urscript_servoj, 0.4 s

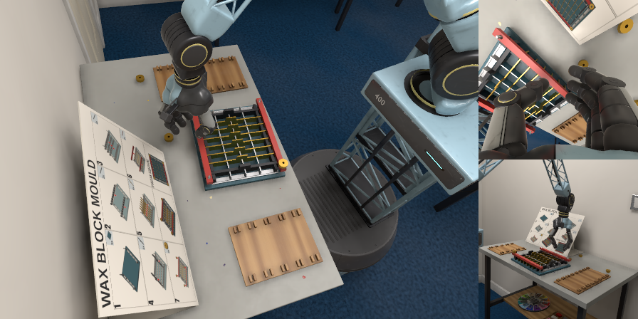R joints 42 38 25 108 -24 39 57, 641 -239 898, -1 1 -100, 50 -86 -1, 34, tips 0 -30 176, 30 27 178, 0 28 178, -30 27 178. Torso joints 505. Camera 836 243 1610, -32 -40 -86, -88 46 11
servoj([0.7245, 0.6711, 0.4317, 1.8924, -0.4221, 0.6812, 1.0030])
rq_move(198)
set_thumb([0.000, -0.030, 0.176])
set_index([0.030, 0.027, 0.178])
set_middle([0.000, 0.028, 0.178])
set_ring([-0.030, 0.027, 0.178])
set_torso([0.505])

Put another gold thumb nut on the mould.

servoj([0.8041, 0.7890, 0.5264, 1.7292, -0.5341, 0.7735, 0.6332])
rq_move(197)
set_index([0.030, 0.028, 0.178])
set_ring([-0.030, 0.026, 0.178])
